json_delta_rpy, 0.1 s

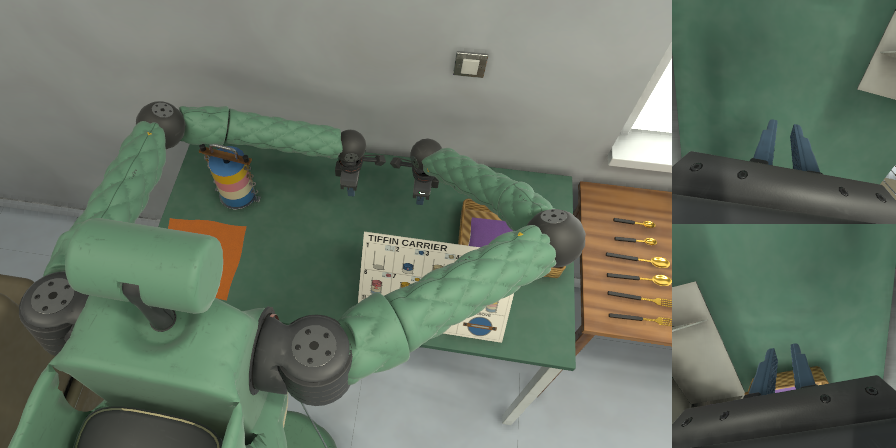R 778 -373 153, 0 1 -100, 100 3 0, 20. L 772 -165 154, -1 0 -100, -100 -4 1, 20. Base. Camera -228 -390 1672, 49 14 -86, 20 -98 -5

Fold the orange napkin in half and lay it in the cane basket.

{"right": {"position": {"x": -0.2, "y": 0.6, "z": 0.4}}, "left": {"position": {"x": -0.2, "y": 0.6, "z": 0.3}}, "base": {"forward": -0.1, "left": 5.3, "turn_left": 0.0}}
